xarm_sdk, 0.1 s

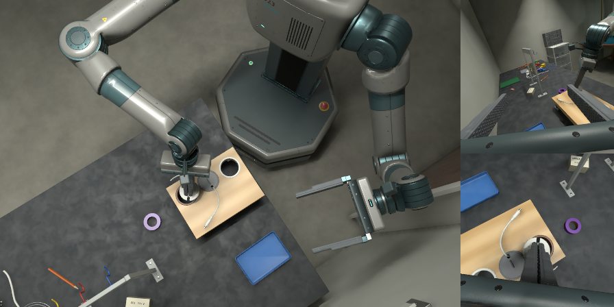R 623 -5 123, 35 18 -92, 45 -89 0, 2. L 538 316 310, 73 -65 -22, -68 -72 -11, 128. Base. Camera 693 194 1365, -18 -12 -98, -54 84 -1
right.set_servo_cartesian([622.8, -4.8, 122.9, -179.9, -22.9, 26.9])
right.set_gripper_position(13)
left.set_servo_cartesian([537.6, 316.4, 310.1, -153.3, -76.0, -69.3])
left.set_gripper_position(850)
base.move(0.0, 0.0, 0.0)

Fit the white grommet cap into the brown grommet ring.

right.set_servo_cartesian([633.8, -10.0, 109.1, -179.9, -23.3, 28.3])
right.set_gripper_position(1)
left.set_servo_cartesian([537.6, 316.5, 309.9, -153.0, -76.0, -69.6])
